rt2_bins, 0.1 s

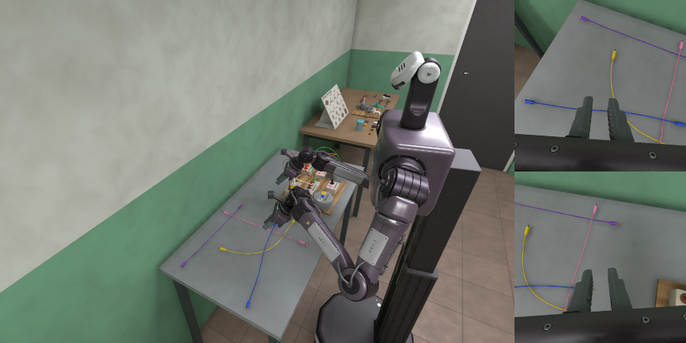R 542 -187 258, 61 7 -79, 12 -99 0, 19. L 510 127 258, 62 8 -78, 11 -99 -1, 19. Base. Camera 236 935 1095, 29 -78 -56, -95 -32 -4

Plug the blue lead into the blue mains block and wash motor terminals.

0 128 128 128 128 128 128 212 128 128 128 128 128 128 212 133 141 131
